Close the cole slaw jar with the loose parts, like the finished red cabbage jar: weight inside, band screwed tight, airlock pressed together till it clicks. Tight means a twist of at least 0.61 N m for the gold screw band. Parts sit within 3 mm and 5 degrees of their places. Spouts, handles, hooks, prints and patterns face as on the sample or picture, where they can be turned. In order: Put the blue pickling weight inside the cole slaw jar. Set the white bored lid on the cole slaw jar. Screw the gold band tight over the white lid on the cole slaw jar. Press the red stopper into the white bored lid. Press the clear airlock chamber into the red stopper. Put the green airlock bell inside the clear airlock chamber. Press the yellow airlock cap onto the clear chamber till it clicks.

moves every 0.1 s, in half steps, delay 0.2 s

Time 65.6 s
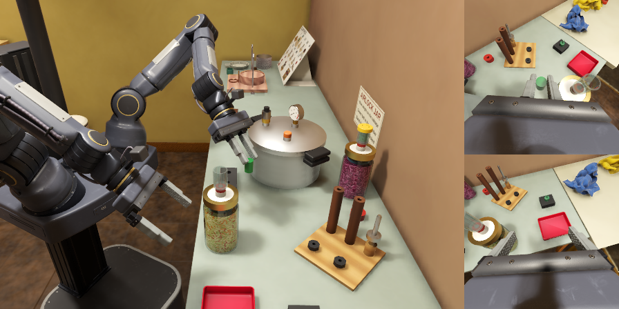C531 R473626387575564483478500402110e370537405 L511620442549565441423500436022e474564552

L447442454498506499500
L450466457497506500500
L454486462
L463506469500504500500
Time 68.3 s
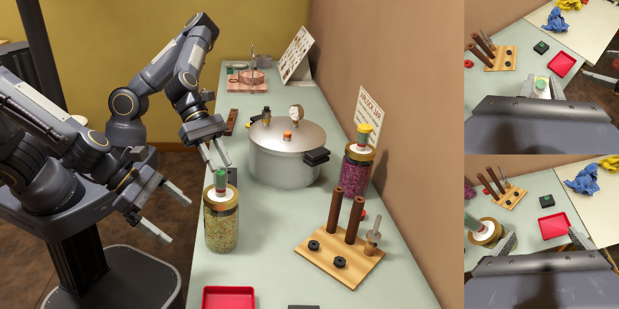C531 R473626387575564483478500402110e370537405 L494617426545564438419500441031e475560538

L489456539502484497537
L487462572506474495500
L493478601507466493500e424448544
L500490613507462493500e416452545
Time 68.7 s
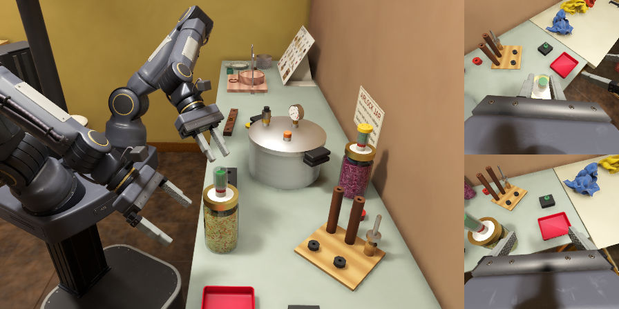C531 R473626387575564483478500402110e370537405 L493611432551564443424502435031e471556540

L505498622510460493500e402452540
L507504621510462493500e389452528
L507506623510462493500e365450513
L508510626512462494500e331446482
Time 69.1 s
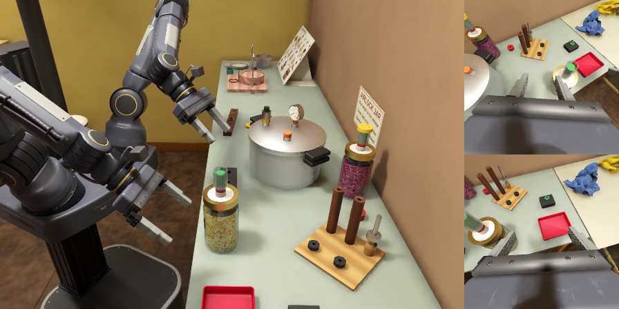C531 R473626387575564483478500402110e370537405 L493609456567564463445510417062e452545550

L506514625512464497500e330458456
L509514625511464495500e362476455
L509516625511466495500e404492465
L510520626511466498500e435498470
